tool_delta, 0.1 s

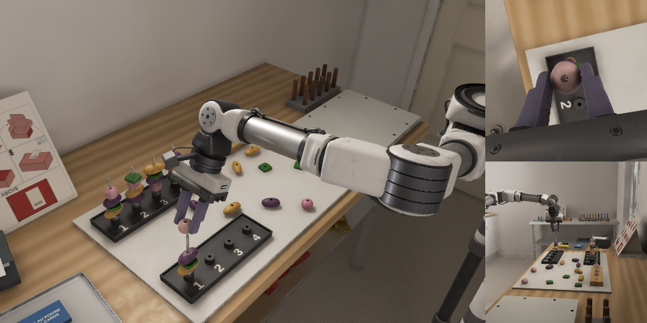R -82 637 670, -28 91 -32, -76 0 65, 30. Base. Camera 1643, 3 58 81, 100 -5 0

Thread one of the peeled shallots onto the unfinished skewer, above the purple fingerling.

R498500501500500500498 B500500500
